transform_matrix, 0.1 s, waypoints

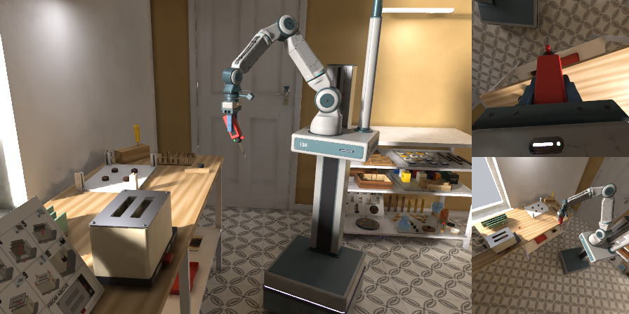R 389 -327 275, 0 -1 -100, 99 17 0, 42. Base. Camera 1783 478 623, -83 -47 -29, -49 87 1
matrix: -0.165 0.986 -0.003 0.389 0.986 0.165 -0.005 -0.327 -0.005 -0.004 -1.000 0.275; gripper: 0.042
base: 0.000 0.000 0.000

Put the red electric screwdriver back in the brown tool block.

matrix: -0.165 0.986 -0.005 0.389 0.986 0.165 -0.005 -0.327 -0.004 -0.006 -1.000 0.276; gripper: 0.032
base: 0.032 -0.002 -0.109
